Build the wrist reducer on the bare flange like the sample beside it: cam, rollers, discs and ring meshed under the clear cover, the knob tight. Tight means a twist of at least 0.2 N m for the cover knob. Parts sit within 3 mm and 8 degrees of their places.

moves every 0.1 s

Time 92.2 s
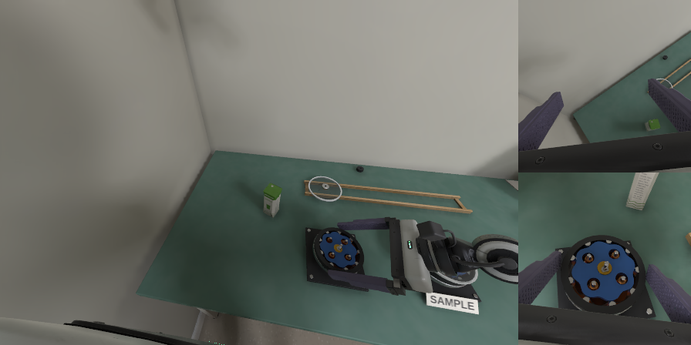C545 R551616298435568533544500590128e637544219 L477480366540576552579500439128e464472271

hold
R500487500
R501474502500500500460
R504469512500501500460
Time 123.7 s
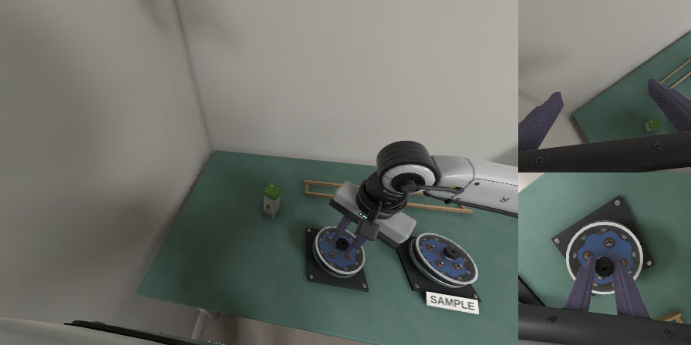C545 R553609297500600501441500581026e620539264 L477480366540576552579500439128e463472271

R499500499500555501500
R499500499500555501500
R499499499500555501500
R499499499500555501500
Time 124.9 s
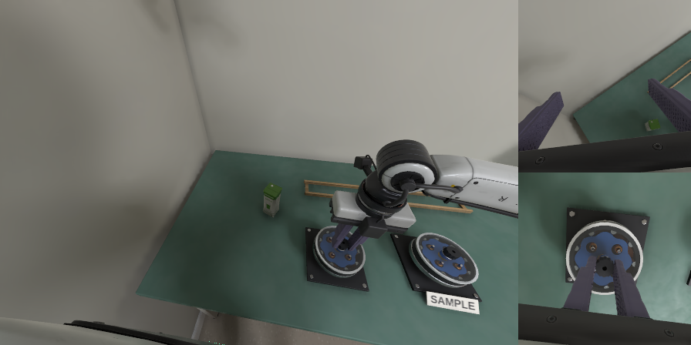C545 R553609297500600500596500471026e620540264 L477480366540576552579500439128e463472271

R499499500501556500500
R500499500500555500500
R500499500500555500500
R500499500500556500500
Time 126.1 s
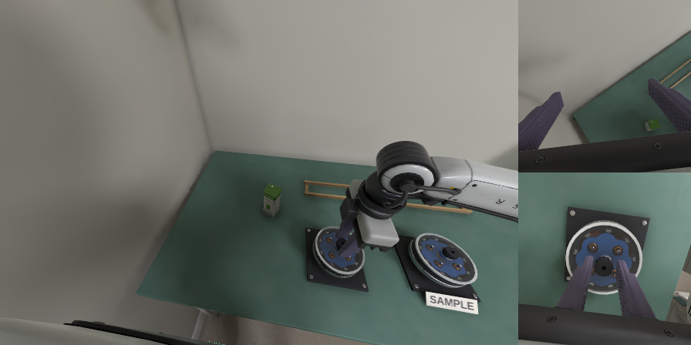C545 R553609297500600500484500401035e620542264 L477480366540576552579500439128e464472271

R500500501500477500500
R500500500500456500500
R500500500500447500500
R500500500500445500500e502496499
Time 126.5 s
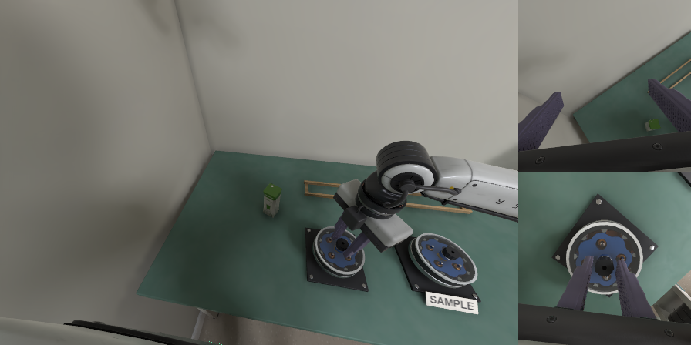C545 R553609297500600500546500411035e620542264 L477480366540576552579500439128e464472271

R500500500500444500500
R500500500500444500500
R500500500500445500500
R500500500500445500500
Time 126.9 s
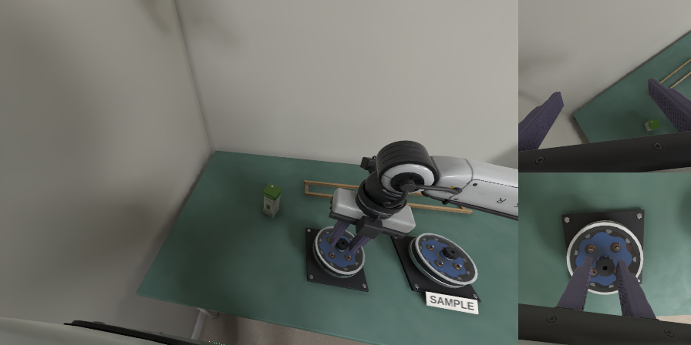C545 R553609297500600500597500475035e620541264 L477480366540576552579500439128e464472271

R500500500500445500500e499496501
R500500500500445500500
R500500500500445500500
R500500499500445500500
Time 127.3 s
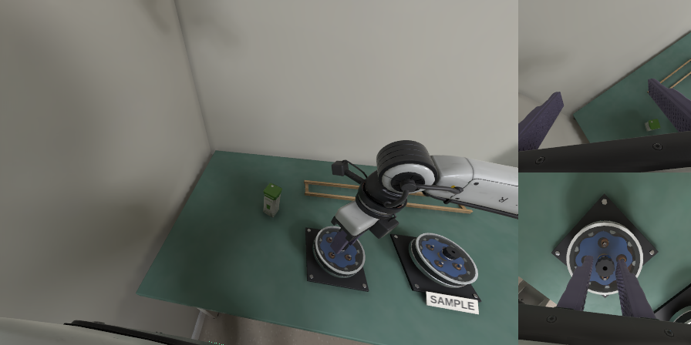C545 R553609297500600500584500555035e620540264 L477480366540576552579500439128e464472271

R500500500500445500500
R500500500500445500500e500496500
R500500500500444500500
R500500500500444500500
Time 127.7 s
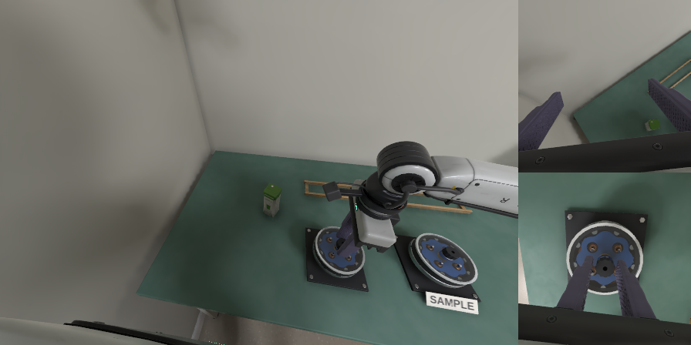C545 R553609297500600500515500599035e621539264 L477480366540576552579500439128e464472271

R500500500500445500500
R500500500500445500500
R500500500500445500500e499495501
R500500500500445499500
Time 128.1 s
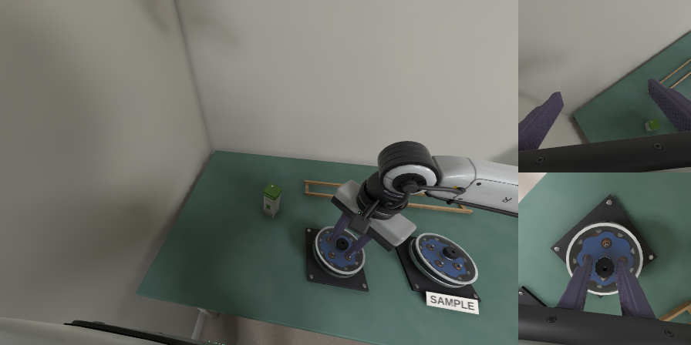C545 R553609297500600501437499578035e621538263 L477480366540576552579500439128e464471271

R500500500500445499500
R500500500500445500500
R500500500499445500500
R500500500500444500500
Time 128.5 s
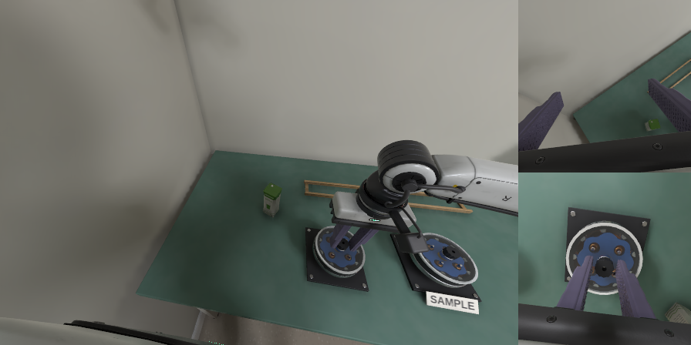C545 R553609297500600500400500506035e621538264 L477480366540576552579500439128e463472271

R500500500500444500500
R500500500500445499500e500496501
R500500500500445499500
R500500500500449500500
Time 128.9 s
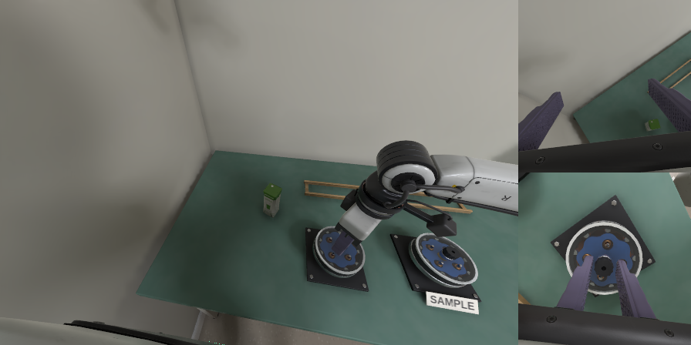C545 R553609297500600500428500430035e621537264 L477480366540576552579500439128e464472271

R500500500500468500500
hold
R500500501500498500500
R500500500500500500481
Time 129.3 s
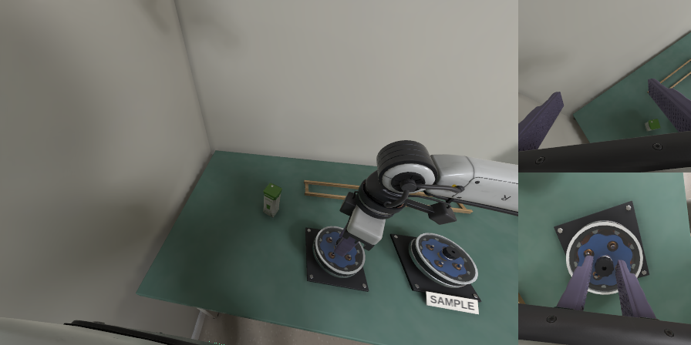C545 R553609297500600500443500418035e621537264 L477480366540576552579500439128e464472271

R500500500
hold
hold
hold
hold
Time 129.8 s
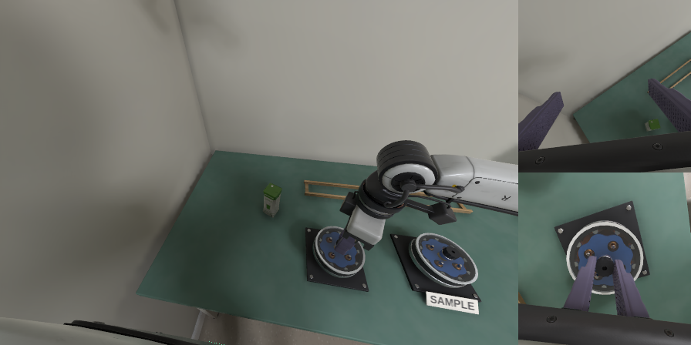C545 R553609297500600500443500418026e620537264 L477480366540576552579500439128e463472271

R499500499500523500500
R499500499500546500500
R499500499500555500500e501498500
R499500499500555500500
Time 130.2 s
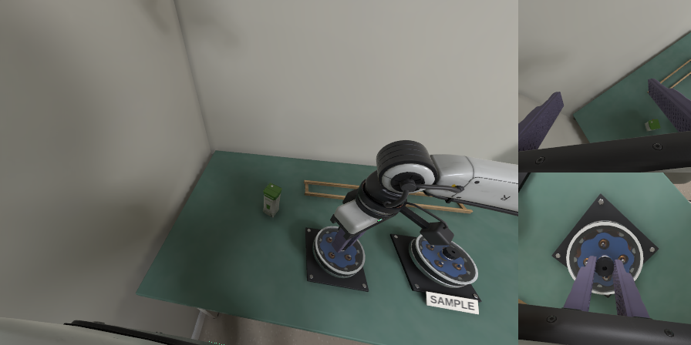C545 R553609297500600500405500469026e620537264 L477480366540576552579500439128e463472271

R499500499500555500500
R499500499500556500500
R499500499500556500500
R499500499500556500500
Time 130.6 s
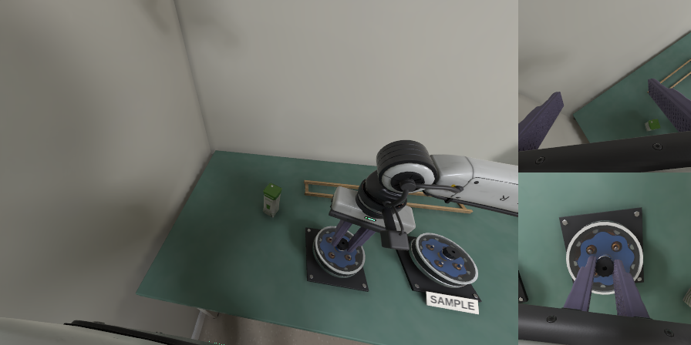C545 R553609297500600500413500550026e620538264 L477480366540576552579500439128e463472271

R499500499500556500500e500500500
R499500499500556500500
R499500499500555500500
R499500499500555500500
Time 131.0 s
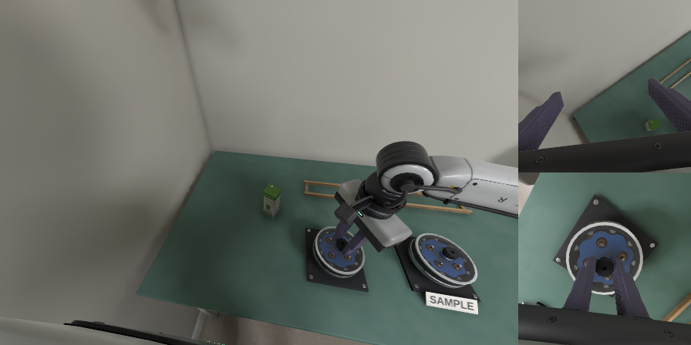C545 R553610297500600500478500598026e620539264 L477480366540576552579500439128e464472271

R499499499500556500500e499499501
R499499499500556500500
R499499500500556500500
R499499500500555500500
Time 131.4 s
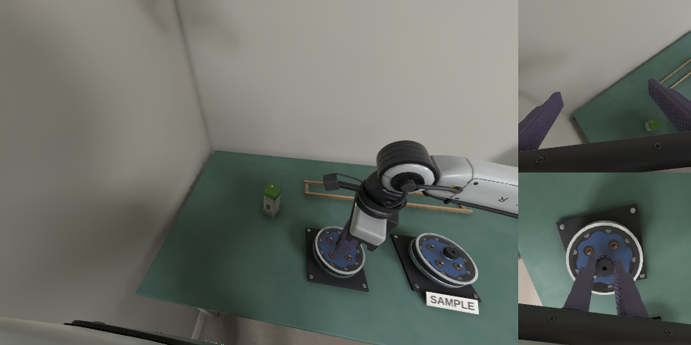C545 R553609297500600500558500581026e620539264 L477480366540576552579500439128e463472271

R499499500500555500500e499499501
R499499500500555500500
R499499500500555500500
R499499500500556500500
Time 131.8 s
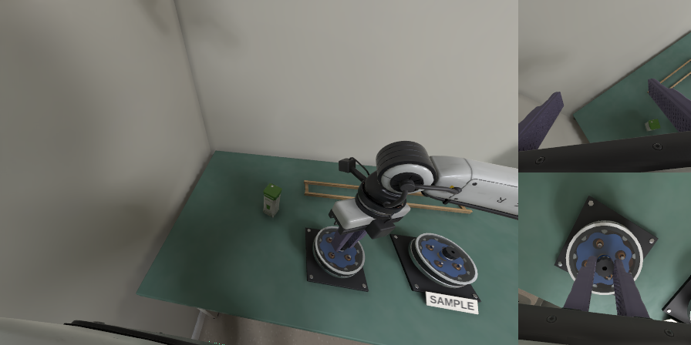C545 R553609297500600500599500512026e620540264 L477480366540576552579500439128e464472271

R499499500500556500500
R499499500501555500500e500500500
R499499500501555500500
R499499500500555500500
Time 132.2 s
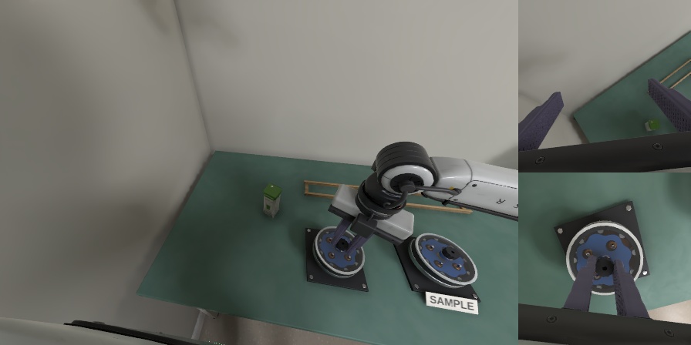C545 R553610297500600500575500434026e620541264 L477480366540576552579500439128e464472271

R499499500500555500500
R499499500500555500500e501498500
R499499500500556500500
R499499499500552500510
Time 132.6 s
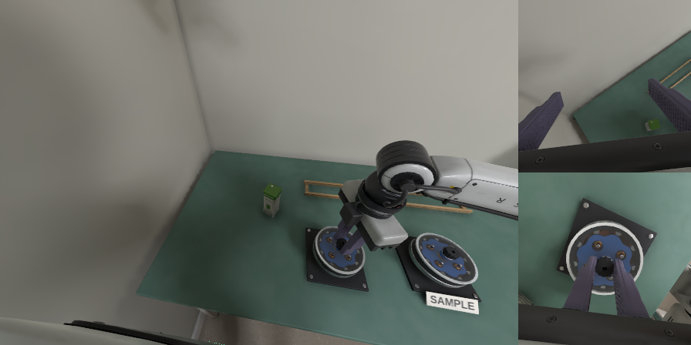C545 R553609297500600500502500400026e620541264 L477480366540576552579500439128e463472271

R499499499500532500509
R499499499500511500500
hold
hold
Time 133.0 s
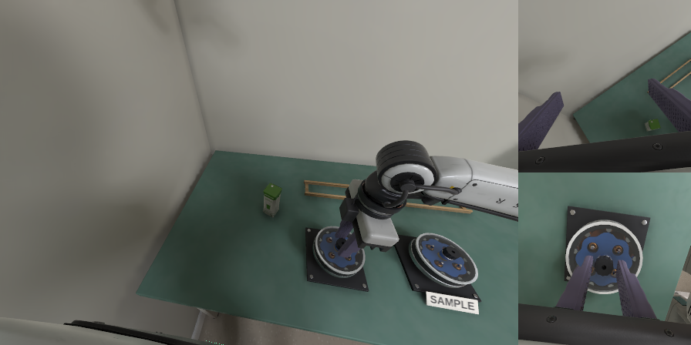C545 R553609297500600500484500401035e620542264 L477480366540576552579500439128e464472271

hold
R501500501500496500500
R501500501500477500500
R500500500500456500500
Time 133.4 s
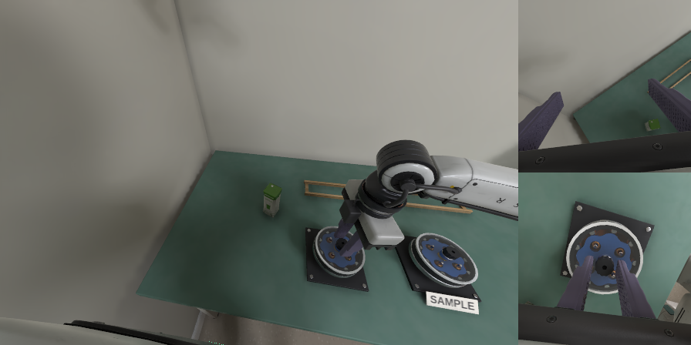C545 R553609297500600500508500400035e620541264 L477480366540576552579500439128e463472271

R500500500500447500500
R500500500500445500500e502496499
R500500500500445500500
R500500500500445500500
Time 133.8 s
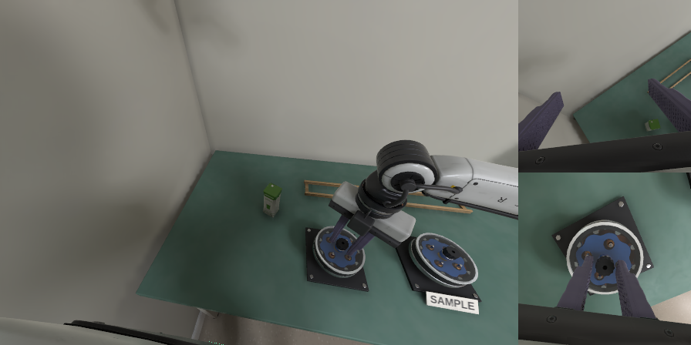C545 R553609297500600500578500438035e620540264 L477480366540576552579500439128e463472271

R500500500500444500500
R500500500500444500500
R500500500500445500500e502495499
R500500500500445500500
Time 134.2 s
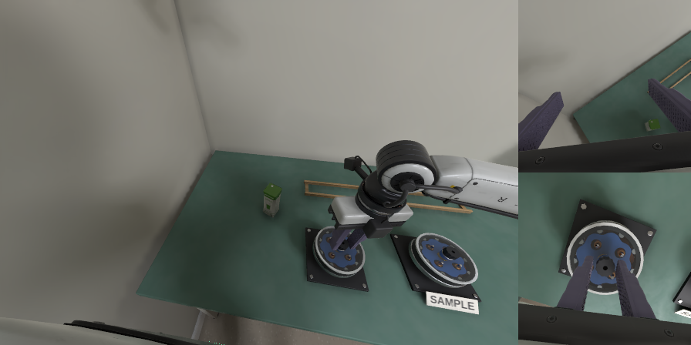C545 R553609297500600500599500517035e620540264 L477480366540576552579500439128e463472271

R500500500500445500500
R500500500500445500500
R500500500500445500500
R500500500500445500500
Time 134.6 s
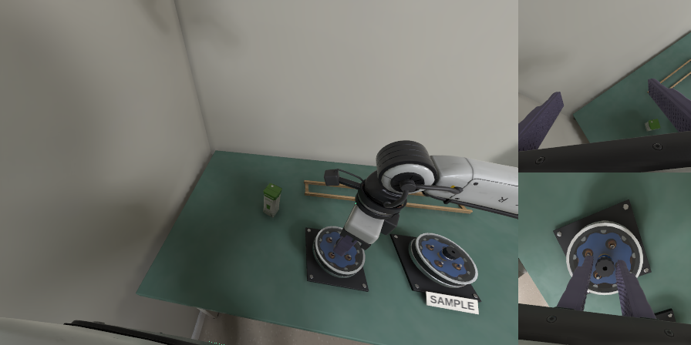C545 R553609297500600500554500584035e620540264 L477480366540576552579500439128e464472271

R500500500500445500500e500497500
R500500500500445500500
R500500500500444500500
R500500500500444500500
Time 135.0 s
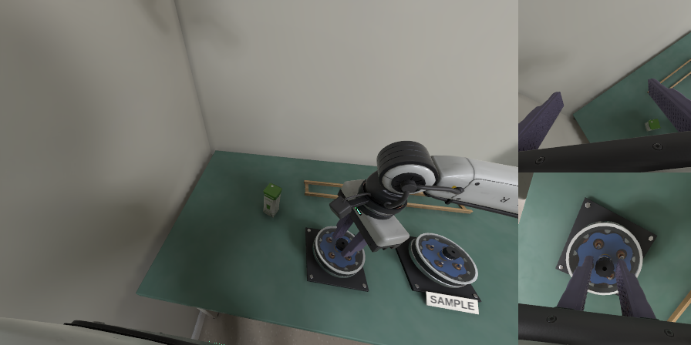C545 R553609297500600500473500596035e621539264 L477480366540576552579500439128e464472271

R500500500500445500500
R500500500500445500500e500497500
R500500500500445499500
R500500500500445499500
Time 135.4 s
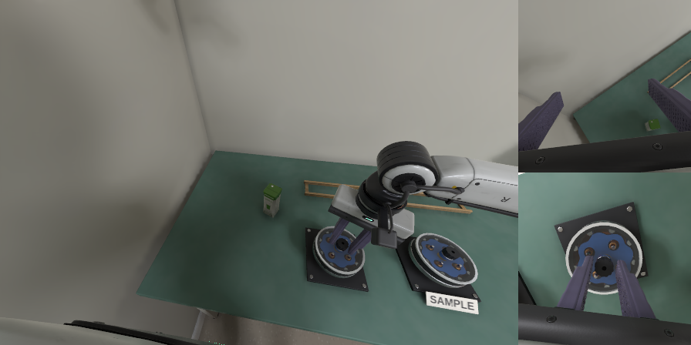C545 R553609297500600501411500545035e621538264 L477480366540576552579500439128e464472271

R500500500500445500500
R501500500500445500500e500495500
R500500500500445499500
R499500500500444499500
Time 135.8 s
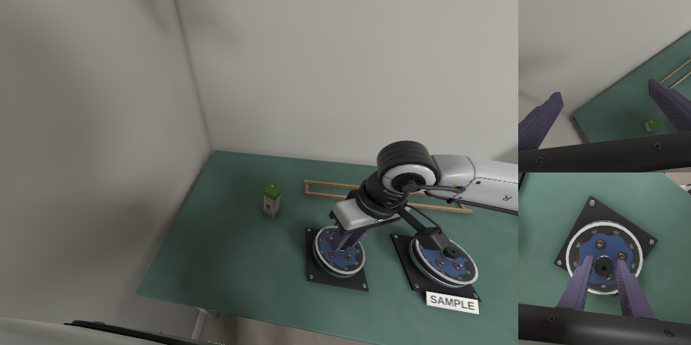C545 R553609297500600500406500465035e621537264 L477480366540576552579500439128e463472271

R500500500500444500500
R501500500500449500500
R500500500500468500500
hold
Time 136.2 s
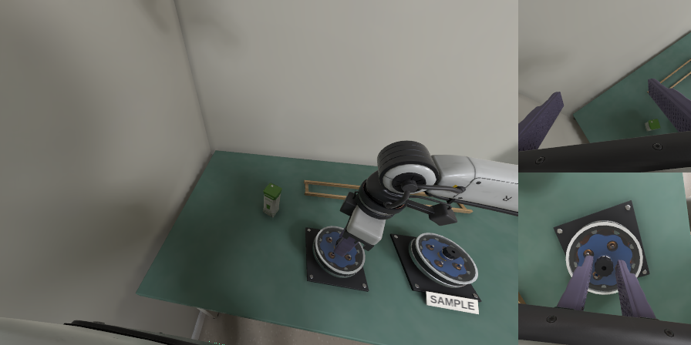C545 R553609297500600500443500418035e621537264 L477480366540576552579500439128e463472271

hold
R500500500500500500481
hold
hold
hold
